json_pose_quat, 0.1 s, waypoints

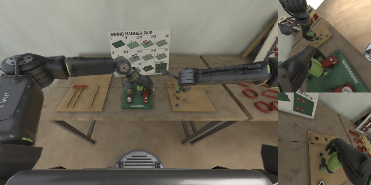R 472 -241 20, -1 0 -100, 82 -58 -1, 15, tips 17 25 106, 17 68 107, 7 43 75, -10 40 66, -22 39 59. L 441 -39 39, 4 -3 -100, 0 100 -3, 20, tips 14 -22 124, 15 -70 125, 6 -44 65, -10 -42 58, -22 -41 52. Base. Head 0 50. Camera 100 -1 463, 64 0 -77, 0 -100 0
{"right": {"position": [0.472, -0.241, 0.020], "rotation": [0.001, -0.888, -0.459, 0.004], "gripper": 0.015, "thumb": [0.017, 0.025, 0.106], "index": [0.017, 0.068, 0.107], "middle": [0.007, 0.043, 0.075], "ring": [-0.010, 0.040, 0.066], "little": [-0.022, 0.039, 0.059]}, "left": {"position": [0.441, -0.039, 0.039], "rotation": [0.017, -0.002, 1.000, -0.014], "gripper": 0.020, "thumb": [0.014, -0.022, 0.124], "index": [0.015, -0.070, 0.125], "middle": [0.006, -0.044, 0.065], "ring": [-0.010, -0.042, 0.058], "little": [-0.022, -0.041, 0.052]}, "base": [0.000, 0.000, 0.000], "head": [-0.001, 0.871]}

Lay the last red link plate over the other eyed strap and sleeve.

{"right": {"rotation": [-0.001, -0.888, -0.460, 0.005], "thumb": [0.017, 0.026, 0.106], "index": [0.017, 0.067, 0.108], "ring": [-0.010, 0.040, 0.065], "little": [-0.021, 0.039, 0.059]}, "left": {"position": [0.441, -0.039, 0.052], "rotation": [0.016, -0.006, 1.000, -0.016], "gripper": 0.021, "index": [0.015, -0.071, 0.125], "middle": [0.006, -0.043, 0.072], "ring": [-0.010, -0.041, 0.064], "little": [-0.021, -0.040, 0.057]}, "head": [-0.012, 0.866]}
